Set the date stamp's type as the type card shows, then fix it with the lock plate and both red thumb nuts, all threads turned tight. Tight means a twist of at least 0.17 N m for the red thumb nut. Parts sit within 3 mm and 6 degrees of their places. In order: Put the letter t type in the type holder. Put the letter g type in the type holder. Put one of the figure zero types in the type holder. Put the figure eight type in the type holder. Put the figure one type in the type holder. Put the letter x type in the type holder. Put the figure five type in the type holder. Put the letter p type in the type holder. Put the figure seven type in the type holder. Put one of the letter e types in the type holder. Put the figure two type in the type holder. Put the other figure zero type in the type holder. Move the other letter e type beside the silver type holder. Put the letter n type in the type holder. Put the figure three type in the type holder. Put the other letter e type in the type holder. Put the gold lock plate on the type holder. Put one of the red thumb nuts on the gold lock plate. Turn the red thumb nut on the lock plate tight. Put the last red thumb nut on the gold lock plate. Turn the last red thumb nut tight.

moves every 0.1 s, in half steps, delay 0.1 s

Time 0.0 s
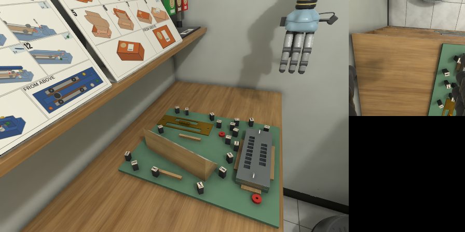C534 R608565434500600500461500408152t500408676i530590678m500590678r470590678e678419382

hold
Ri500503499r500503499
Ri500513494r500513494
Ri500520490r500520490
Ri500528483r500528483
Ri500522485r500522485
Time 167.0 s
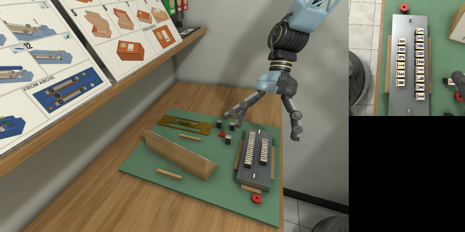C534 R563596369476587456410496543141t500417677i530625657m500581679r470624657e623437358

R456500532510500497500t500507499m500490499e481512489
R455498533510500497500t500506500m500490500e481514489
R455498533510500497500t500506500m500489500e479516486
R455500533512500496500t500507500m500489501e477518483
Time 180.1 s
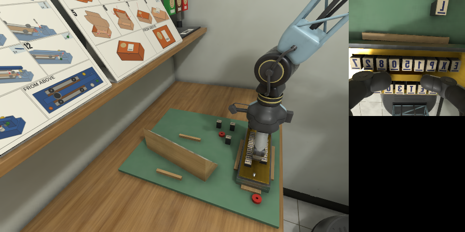C534 R559612362502600503540496591040t500466660i530605672m500529661r470596676e607446318

R501504502e493512488
R501502502e494508489
R500496500e500500500
hold
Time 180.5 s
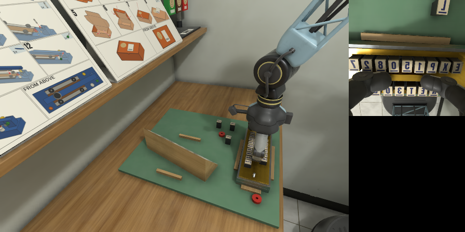C534 R559613362502600503540496591040t500466659i530605672m500530661r470596676e606448316

hold
hold
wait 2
R503500500t500516493m500476488
Rt500507497i500501499m500490496
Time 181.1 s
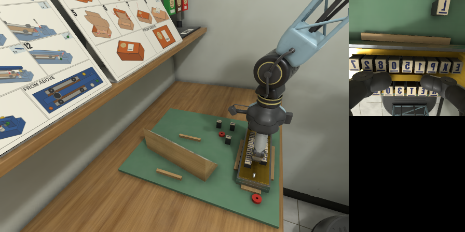C534 R558613362502600503540496591040t500466659i530605672m500530661r470596676e606448316

Rt500499500i500501500m500500501r500499500
R500500500i500501500m500501500r500499500
Rt500499500r500501500
Rt500498500m500502500r500501500
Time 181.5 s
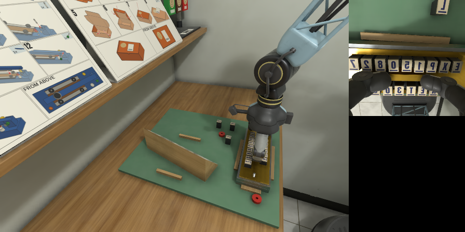C534 R559613362502600504540496591041t500466659i530604673m500530661r470595676e606448316

Rt500497500i500501499m500503500r500502499
Rt500497500m500503500
hold
hold
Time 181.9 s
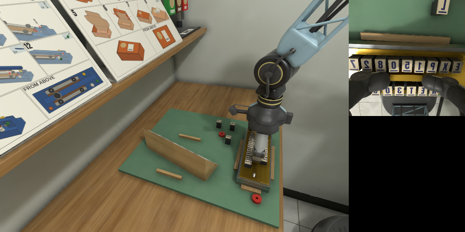C534 R559613362502600504540496591047t500463659i530602674m500533661r470597675e606448316

R500498500
R500490500i500505497
R500480500i500506496r500502499
R500472500t500501499i500507495m500500499r500512494
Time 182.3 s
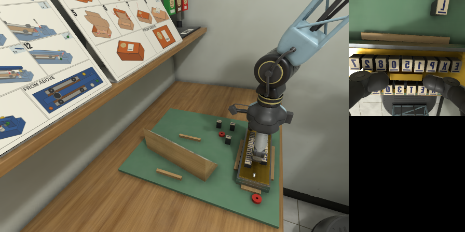C534 R559611362502600504540496591048t500462659i530602674m500533661r470597675e606447316

R498472504499500498500t500502499i500511492r500516491e511490484
R486482521498502497500t500502499i500519486m500499499r500516490e492512483
R470494543496506495500t500502499r500515490
R450502572497512492500i500512491r500511491
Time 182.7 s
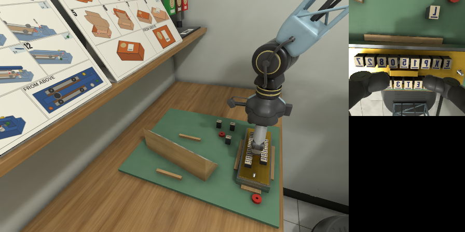C534 R557607364503600503541497591046t500464658i530612668m500533660r470614665e608446313

R432504598495516491500r500508494
R425512609497518490500i500505496r500504496
R427522605497516490500i500505496
R443524580497512492500i500505495
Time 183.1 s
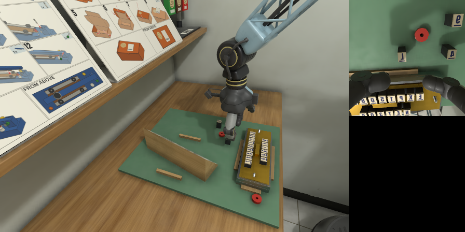C534 R543608383510599499551495586045t500465658i530621661m500533660r470624658e598459321

R463520554498508497500r500505496
R482510526500504500500i500504497r500505496
Ri500503497
Ri500504496
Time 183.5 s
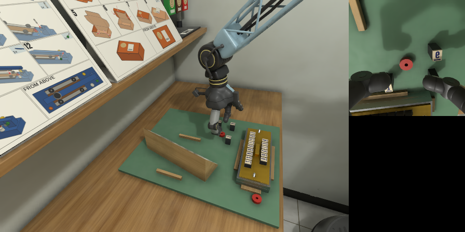C534 R536612393513599497555495583045t500465658i530622659m500533660r470623658e591472330

hold
R501500502500500500500t500503500i500501499m500499500
R500506500t500506500m500495500
R502512499
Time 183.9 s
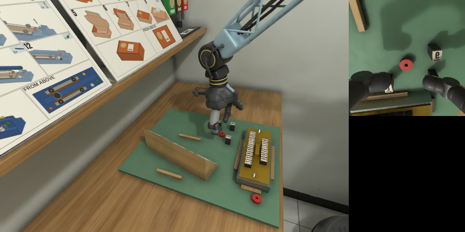C534 R536612393513599497555495583041t500467658i530625657m500531660r470624657e591472330

R502520499t500503499i500499501m500495498
R503526500t500499500i500501500m500499500
R501532502t500500499i500500501m500498499
R500534500t500505498i500495504m500491497r500497502
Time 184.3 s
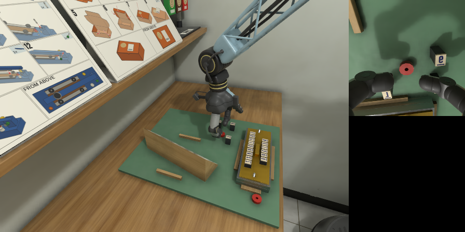C534 R537616393513599497555495583035t500469658i530625656m500528660r470624657e590474331

R500530500t500502500i500499500m500499500r500500499
R500524500m500502501r500501499
R500512500
Rt500499501i500502499
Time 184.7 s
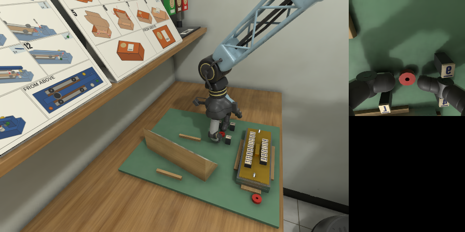C534 R537622393513599497555495583031t500472657i530623657m500526659r470624657e588478332

hold
hold
Rt500503500m500498500
Rt500506500m500496500
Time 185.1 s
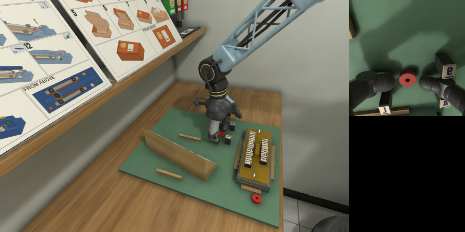C534 R537622393513599497555495583032t500471658i530625657m500527660r470625657e588478332

Rm500496500
Rm500496500
Rt500503500m500496500
Rm500496501
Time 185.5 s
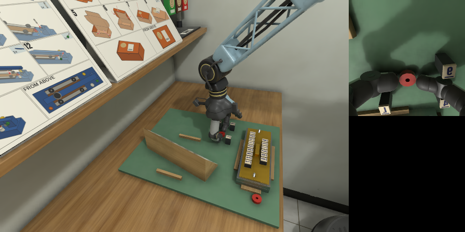C534 R537622393513599497555495583023t500476658i530625657m500523660r470625657e588478332

Rt500503500m500496501
Rt500503500m500495500
Rt500499499m500499499
Rt500501498i500498502m500496497r500497503
R500502500i500495504r500493506
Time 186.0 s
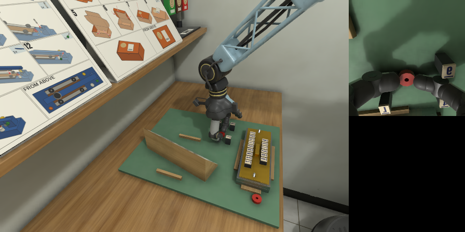C534 R537622393513599497555495583019t500477658i530625657m500519660r470624657e588478332

Rt500503498i500493506m500495498r500493506
Rt500503499i500494505m500496499r500494505
Ri500493505r500494504
R500496500r500495504
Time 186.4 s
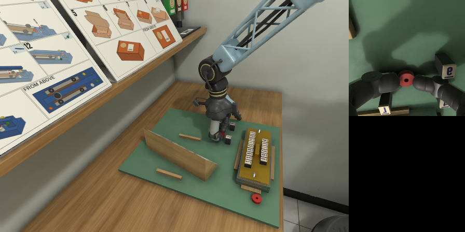C534 R537622393513599497555495583017t500478657i530618663m500518659r470617663e588478332

R500482500i500496503r500496503
R504462499500506500500i500495503r500496503
R513436497501520502500t500503499i500494504m500495498r500498502
R526426495502540503500t500504499i500494504m500494498r500497502
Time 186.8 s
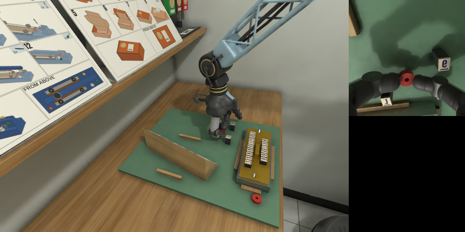C534 R537617393513599497558495582016t500478657i530611668m500518660r470612667e589476331

R543438490504568505500t500504498i500493504m500493497r500496502
R557462486504594505500t500505498i500493504m500492497r500496502
R569482484504610505500i500493504r500494503
R573494484501616504500i500493503r500492504
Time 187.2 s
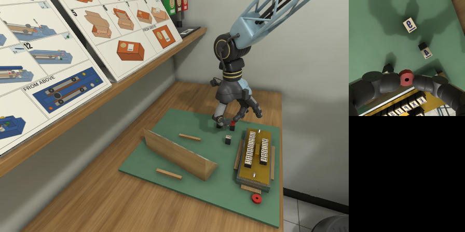C534 R546606391507600494591496541016t500479658i530603672m500518660r470607670e595464324

R575500482497620502500i500494503m500492496r500492505
R573502484494618502500i500495502r500492504
R570506486493610501500
R559508487493592498500
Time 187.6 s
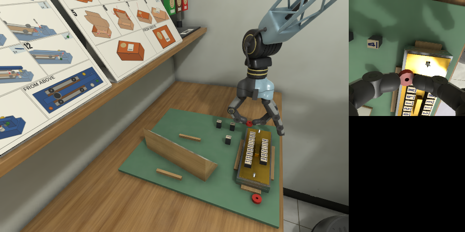C534 R561606387498599490591498459016t500479658i530596676m500518660r470598675e598459318

R541510491493564498500r500498501
R524508494496538498500
R510504500
R503500500499504498500
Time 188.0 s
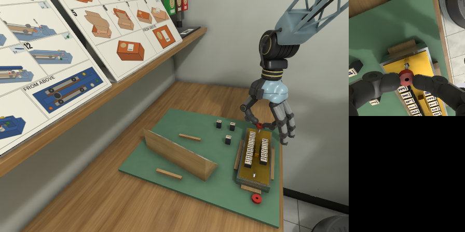C534 R569608385494599488566495425016t500479658i530595676m500518660r470595676e599457317

hold
hold
R501502502499498496500
R500504503493498485500
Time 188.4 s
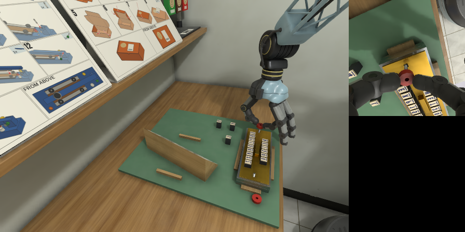C534 R569608385494599488566494425016t500479658i530595676m500518660r470595676e599457317

R498506504490498480500
R498508504492500486500
R501510502
R502510499
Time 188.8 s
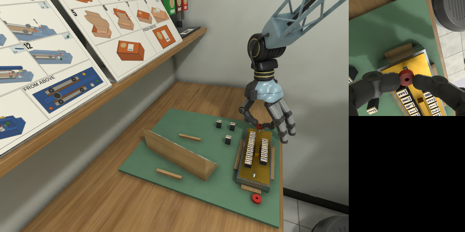C534 R569609386505598483565484426016t500479658i530595676m500518660r470595676e595463318

R502512499
R500510500
R500500500
hold
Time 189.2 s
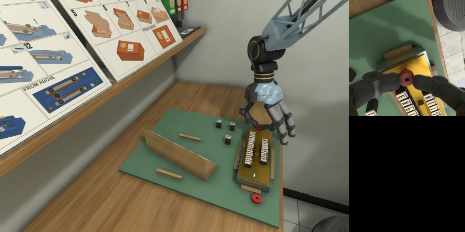C534 R569611386505598482565484426016t500479658i530595676m500518660r470595676e595464318

hold
hold
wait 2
R500488500
R501478502
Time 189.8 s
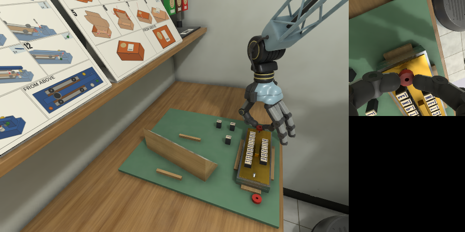C534 R569611386504598483565484426016t500479658i530595676m500518660r470595676e595464318

R501480502
hold
hold
hold
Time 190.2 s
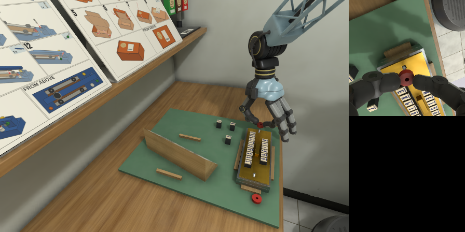C534 R569608386504598483565484426016t500479658i530595676m500518660r470595676e596462318

R502500499502500499500
R499504498504498495500
R499506498507498489500
R499508498505500491500
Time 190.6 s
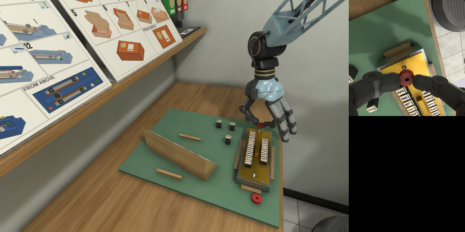C534 R569608386506598484566484426016t500479658i530595676m500518660r470595676e595463316

R500510500
R501510502
R501512502
R500512500
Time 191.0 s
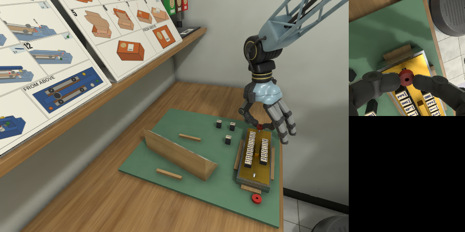C534 R569610386510599486565483426016t500479658i530595676m500518660r470595676e594466314

R500510500
R500500500
hold
hold
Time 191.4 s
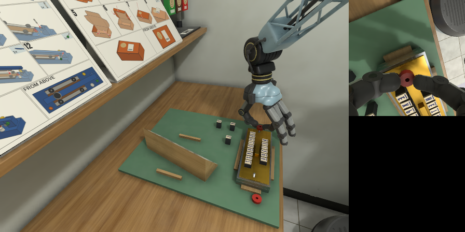C534 R569611386510599486565483426016t500479658i530595676m500518660r470595676e594467314

hold
hold
hold
R500488500
R500480500
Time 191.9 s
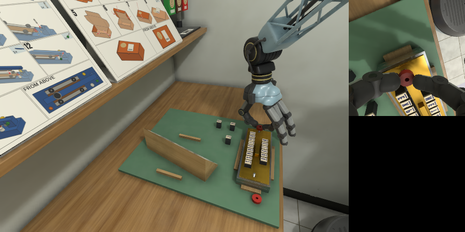C534 R569610386510599486565483426016t500479658i530595676m500518660r470595676e594466314

R500482500
hold
hold
hold
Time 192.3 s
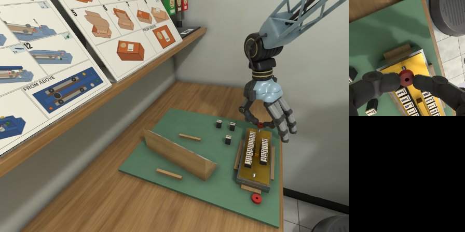C534 R569608386510599486565483426016t500479658i530595676m500518660r470595676e595465314

R500500500499500498500
R499504498498498494500
R497508500497498487500
R499510498
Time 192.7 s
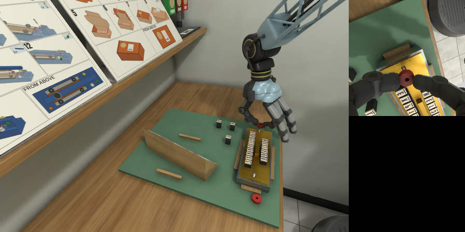C534 R569608386514598485565479427016t500479658i530595676m500518660r470595676e593468314

R500510500
R503510500
R501510502
R500512500
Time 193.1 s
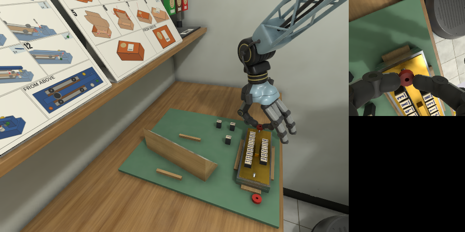C534 R569610386516598485564478427016t500479658i530595676m500518660r470595676e592469314

R500510500
R502510499
R500510500
hold
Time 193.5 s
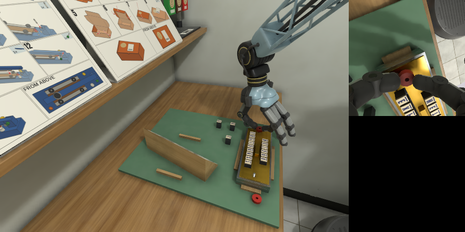C534 R569613386516598485564478427016t500479658i530595676m500518660r470595676e591471314

R500500500t500504499m500491495
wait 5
Rm500492496
Rt500502499m500496498
Rt500499500m500501500
hold
hold
Rt500498500m500502500
Rt500497500m500503500
Rt500495500m500505500
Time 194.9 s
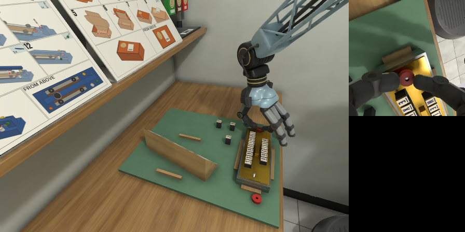C534 R569613386516598485564478427018t500478658i530595676m500519660r470595676e591471314

Rt500497500i500511494r500511494
Ri500517491r500517491
Ri500517490r500520488
R502504499511500511500i500515490r500516489
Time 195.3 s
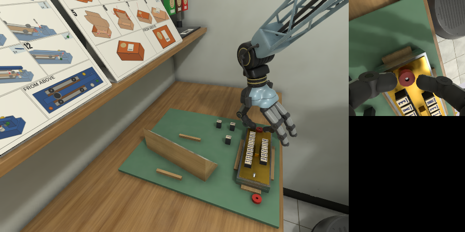C534 R569613386516598485564478427026t500474658i530604671m500524660r470604672e591471314

R500510497526500528500i500513490r500512490
R510506500528500529500i500510492r500509493
R519500511i500507495r500506495
R512500521506500505500
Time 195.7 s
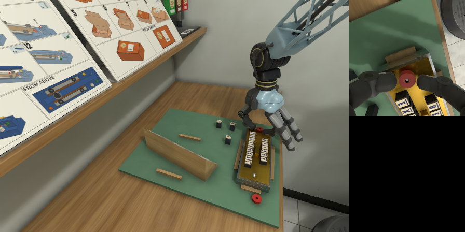C534 R570614386501600499566498425027t500474658i530622659m500524660r470623658e596464310

R497502522
R487500510500500500500r500503497
R483500498
R478500492
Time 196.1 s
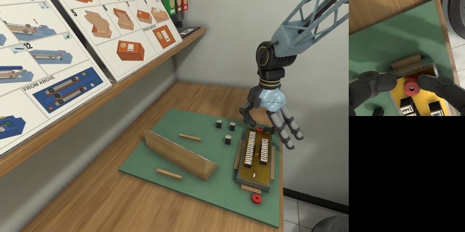C534 R570614389500600499566499425030t500474658i530625657m500527661r470622660e595464311

R476500486m500495499
R475500484
R475500487m500491498
R494500482m500491497
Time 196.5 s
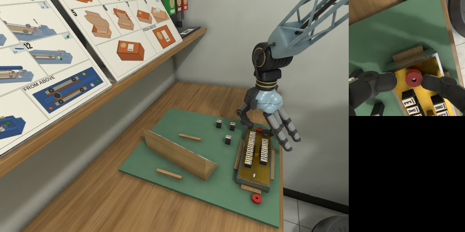C534 R566614386500600499566499425031t500474658i530624657m500528661r470622659e595465308

R520500474m500491497
R534498479
R529498495m500501500
R523502510m500504501
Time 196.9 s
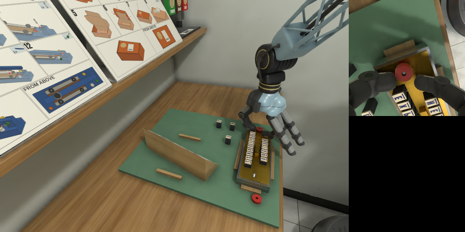C534 R568614382500600500566500425024t500473658i530624657m500520659r470622659e596463306

R525502513
R527502512t500505499
R526502510t500506498
R508502517t500507498
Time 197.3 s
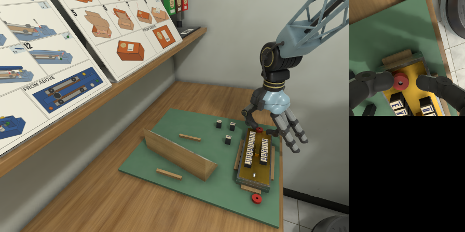C534 R573614385500600500566500425030t500470659i530624657m500523660r470622659e597462310

R480500526t500507498
R464500523t500505498
R469500506t500500499
R477500490t500498500
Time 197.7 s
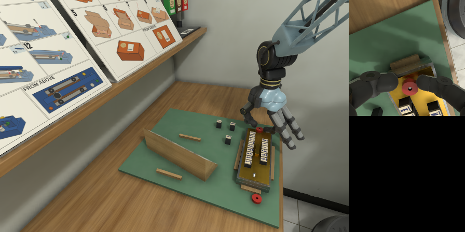C534 R570614389501600499566499425027t500477657i530624657m500527660r470622659e595464311

R476500486t500497501m500495500
R475502487m500493499
R476502488m500492499
R494500482m500491497
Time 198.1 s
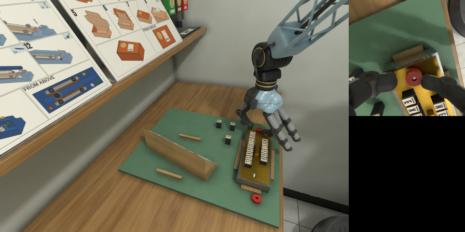C534 R566614387500600499566499425032t500474657i530624657m500529662r470622659e595465309

R522500473m500492497
R536498477m500494497
R531500494m500501500
R523500510m500503501
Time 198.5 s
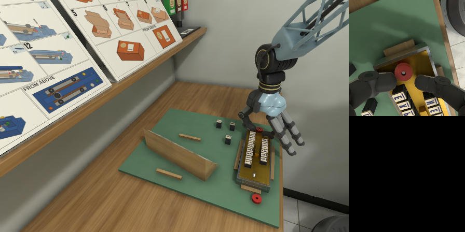C534 R568614382500600500566500425024t500473658i530624657m500520659r470623659e597463306

R525502516t500504499
R527502515m500502501
R526502510t500506498
R508502517t500507498
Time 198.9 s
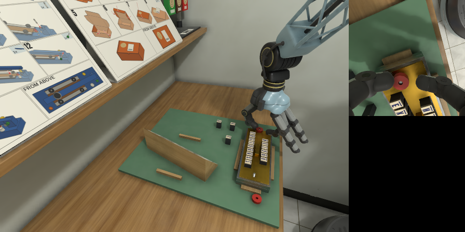C534 R572614385500600500566500425030t500470659i530624657m500523660r470623659e597462310

R482500526t500507498
R467500523t500506498
R469500506t500501500
R477500490t500498501
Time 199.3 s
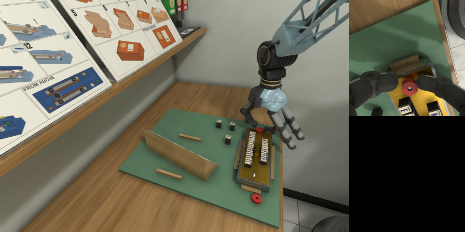C534 R570614389500600499566499425025t500476657i530624657m500525660r470623659e596464312

R476500486t500497501
R475502487m500494498
R476502488m500492498
R494500482
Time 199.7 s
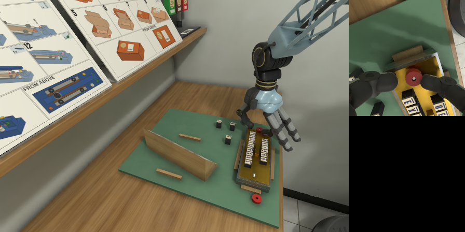C534 R565614386500600499566499425031t500475658i530624657m500529661r470623659e595465309

R520500474m500492497
R534498479m500494498
R531500494m500501500
R525502509
